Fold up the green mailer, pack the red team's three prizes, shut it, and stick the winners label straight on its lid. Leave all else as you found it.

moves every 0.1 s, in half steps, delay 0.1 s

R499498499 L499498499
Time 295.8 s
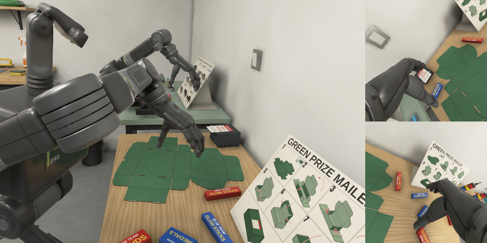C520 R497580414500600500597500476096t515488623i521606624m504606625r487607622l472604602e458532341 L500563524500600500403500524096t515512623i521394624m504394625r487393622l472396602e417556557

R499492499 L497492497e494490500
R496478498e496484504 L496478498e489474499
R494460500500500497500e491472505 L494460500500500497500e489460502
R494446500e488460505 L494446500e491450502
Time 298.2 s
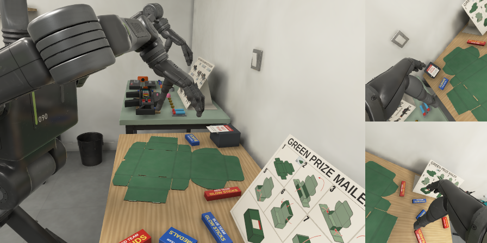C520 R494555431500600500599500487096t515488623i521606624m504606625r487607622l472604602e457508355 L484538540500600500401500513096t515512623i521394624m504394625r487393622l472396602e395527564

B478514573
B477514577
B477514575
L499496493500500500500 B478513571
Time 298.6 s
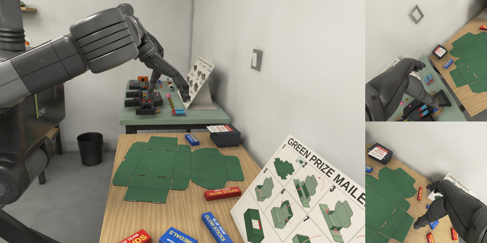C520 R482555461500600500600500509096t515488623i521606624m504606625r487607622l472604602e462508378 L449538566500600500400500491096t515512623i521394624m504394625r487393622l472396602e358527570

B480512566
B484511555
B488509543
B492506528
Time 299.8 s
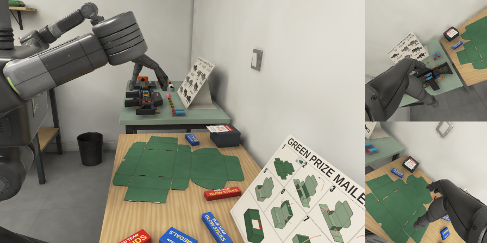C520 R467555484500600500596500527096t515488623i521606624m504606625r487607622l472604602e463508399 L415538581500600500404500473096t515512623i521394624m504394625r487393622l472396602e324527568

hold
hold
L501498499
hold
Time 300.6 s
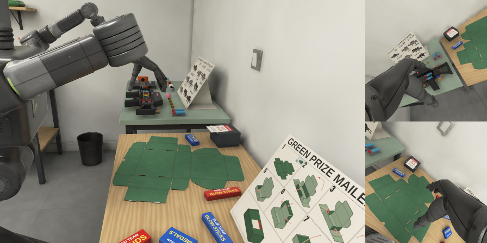C520 R465557485495600503596504527096t515488623i521606624m504606625r487607622l472604602e463510399 L415538581500600500404500473096t515512623i521394624m504394625r487393622l472396602e324528568

R462530515517506533500e507516496
R452532519521510541500e510524496
R442534523523512549500e512530495
R434530525525516558500e512532492
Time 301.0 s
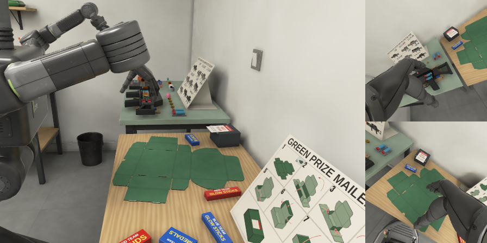C520 R454564490468593518593528523096t515488623i521606624m504606625r487607622l472604602e465514398 L415538581500600500404500473096t515512623i521394624m504394625r487393622l472396602e324527568

R426524526526522565500e513538488
R421514526526530574500e513542488
R418502528524534581500e513546488
R422488530522540590500e512550489
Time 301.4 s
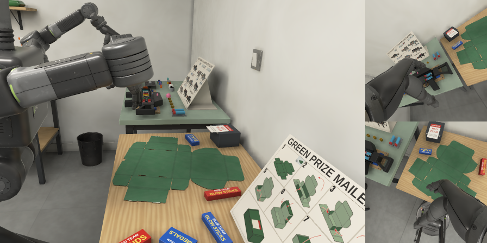C520 R436566497434562543572567515096t515488623i521606624m504606625r487607622l472604602e468523395 L415538581500600500404500473096t515512623i521394624m504394625r487393622l472396602e324528568

R430474533519546599500e512556484
R443460533516550607500e509556486
R462450532511552611500e508554479
R486442532505556616500e505554485
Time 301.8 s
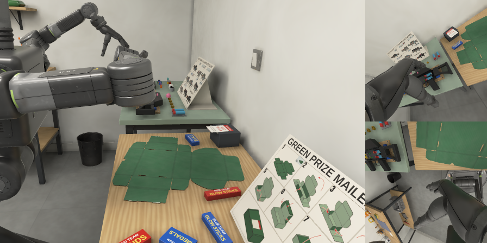C520 R424557506430502572512599509096t515488623i521606624m504606625r487607622l472604602e470533391 L415538581500600500404500473096t515512623i521394624m504394625r487393622l472396602e324528568

R507438532501556620500e504554483
R528438528498556623500e502550485
R550444525496556624500
R567454520494554621500
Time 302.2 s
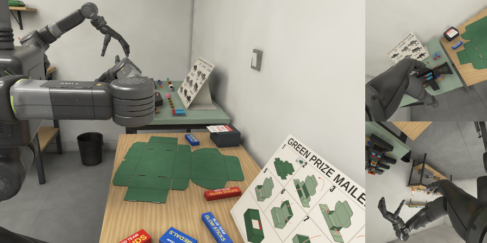C520 R431543513483463591436575519096t515488623i521606624m504606625r487607622l472604602e470543388 L415538581500600500404500473096t515512623i521394624m504394625r487393622l472396602e324528568

R577466514495552620500
R585480507497550619500
R588494499497550619500
R587508492498548615500e497524497
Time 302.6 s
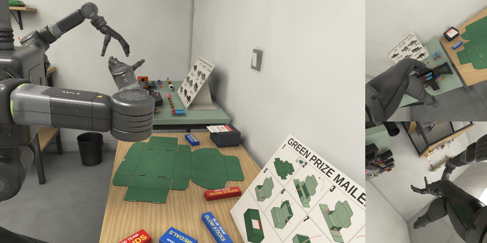C520 R450539515545480587412506547096t515488623i521606624m504606625r487607622l472604602e470550386 L415538581500600500404500473096t515512623i521394624m504394625r487393622l472396602e324528568

R584524483499548612500e497520497
R578538476500548608500e497522497
R570554467500550605500e497522500
R560564459502552601500e497522500
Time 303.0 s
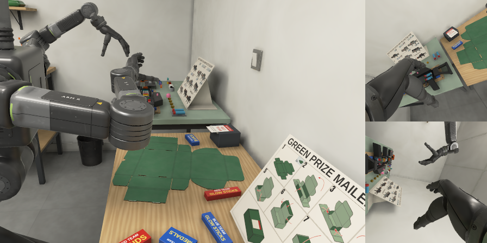C520 R467549510569528566452449572096t515488623i521606624m504606625r487607622l472604602e469554385 L415538581500600500404500473096t515512623i521394624m504394625r487393622l472396602e324528568

R551572452499552595500e497520500
R538574447500552586500e497518500
R526578442499554582500e496516501
R514578438498554575500e496514501
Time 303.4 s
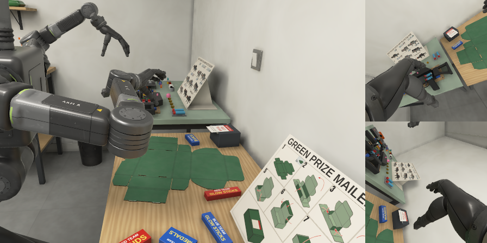C520 R475567499557571542519439577096t515488623i521606624m504606625r487607622l472604602e469558385 L415538581500600500404500473096t515512623i521394624m504394625r487393622l472396602e324528568

R506574435497554568500e497514503
R499570433494552559500e497514503 L500498497
R492560434492550553500e497512503
R486554434491548546500e497510503
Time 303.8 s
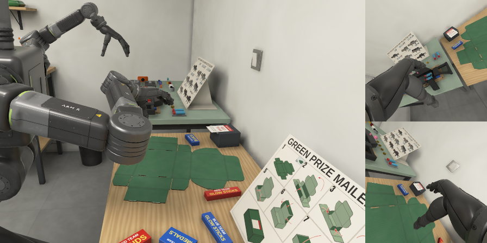C520 R474582485531592522569462562096t515488623i521606624m504606625r487607622l472604602e468562384 L415538581500600500404500473096t515512623i521394624m504394625r487393622l472396602e324527568

R483548437490546539500e498510504
R483540440488542532500e498508504
R483532445489536526500e498508504
R481526449490532522500e498506504 L500498497
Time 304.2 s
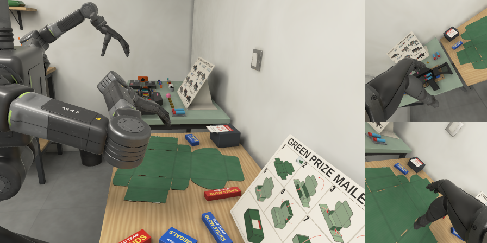C520 R470592472512599509591485539096t515488623i521606624m504606625r487607622l472604602e467564384 L415538581500600500404500473096t515512623i521394624m504394625r487393622l472396602e324527568

R484520455489528518500e500506503
R486514461491524514500e498504504
R489512470491518511500e498504504
R493508477494512508500e500502503
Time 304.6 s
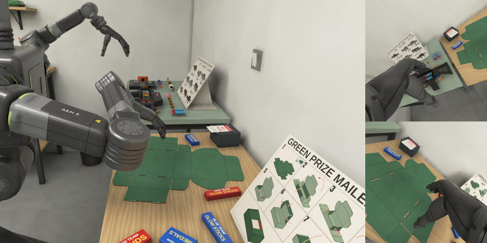C520 R466596464502600502597497523096t515488623i521606624m504606625r487607622l472604602e467565384 L415538581500600500404500473096t515512623i521394624m504394625r487393622l472396602e324527568

R495504486497508506500
R498502491
hold
hold
R501498499
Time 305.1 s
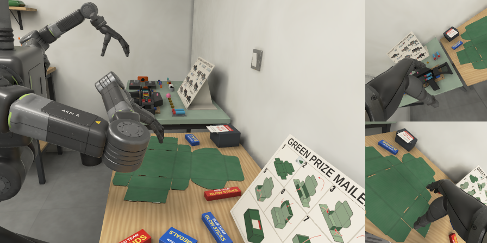C520 R466596462500600500598500520096t515488623i521606624m504606625r487607622l472604602e467566383 L415538581500600500404500473096t515512623i521394624m504394625r487393622l472396602e324528568

hold
hold
hold
R500498497
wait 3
L503500497
L510508496
L526526496497502500500
L543546491494506500500e528526516
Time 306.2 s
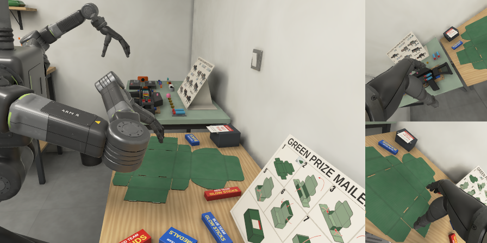C520 R466596462500600500598500520096t515488623i521606624m504606625r487607622l472604602e467565383 L417540580500600499404500473096t515512623i521394624m504394625r487393622l472396602e325528569

R501498499 L562564485492508500500e546540524
L579576471493510498500e555546525
L592590455494514500500
L601598436496518501500
